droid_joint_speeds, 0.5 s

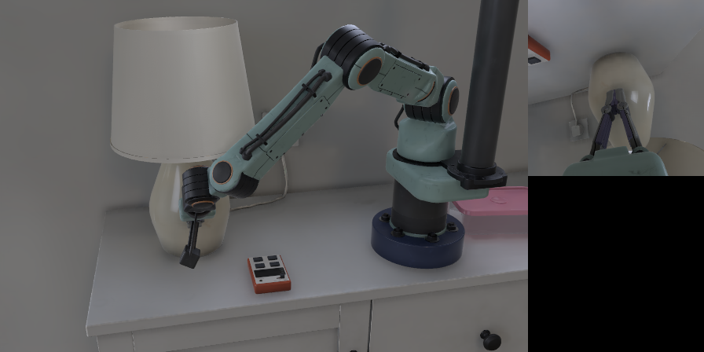R joints -43 63 -28 85 35 51 88, 418 7 102, 3 -77 -64, 100 4 0, 0. Camera 453 848 522, -17 -91 -38, -98 19 -2

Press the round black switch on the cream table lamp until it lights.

[0.03, 0.00, 0.01, 0.03, -0.01, -0.05, 0.01, 1.00]
